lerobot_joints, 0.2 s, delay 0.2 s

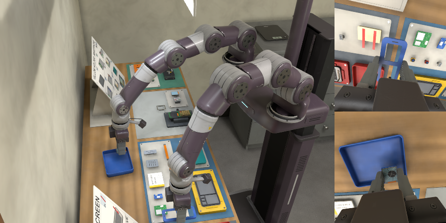R joints -11 82 5 47 -1 43 13, 604 -88 50, 6 0 -100, -2 -100 0, 31. L joints 17 52 22 79 0 27 -25, 485 318 98, 0 0 -100, -14 -99 0, 46. Torso joints 820. Base. Camera 742 1003 1070, -24 -76 -61, -96 29 1
{"right_j1.pos": -10.8, "right_j2.pos": 82.1, "right_j3.pos": 4.9, "right_j4.pos": 46.6, "right_j5.pos": -1.2, "right_j6.pos": 43.0, "right_j7.pos": 12.6, "right_grip.pos": 33, "left_j1.pos": 16.9, "left_j2.pos": 52.0, "left_j3.pos": 22.1, "left_j4.pos": 78.8, "left_j5.pos": -0.1, "left_j6.pos": 26.8, "left_j7.pos": -24.6, "left_grip.pos": 49, "t1.pos": 819.9, "forward.pos": 0.0, "left.pos": 0.0, "turn_left.pos": 0.0}

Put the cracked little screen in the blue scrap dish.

{"right_j1.pos": -10.8, "right_j2.pos": 88.4, "right_j3.pos": 3.4, "right_j4.pos": 41.2, "right_j5.pos": -1.2, "right_j6.pos": 43.5, "right_j7.pos": 12.1, "right_grip.pos": 30, "left_j1.pos": 16.9, "left_j2.pos": 52.0, "left_j3.pos": 22.1, "left_j4.pos": 78.8, "left_j5.pos": -0.1, "left_j6.pos": 26.7, "left_j7.pos": -24.7, "left_grip.pos": 38, "t1.pos": 820.0, "forward.pos": -0.1, "left.pos": -0.2, "turn_left.pos": 0.0}
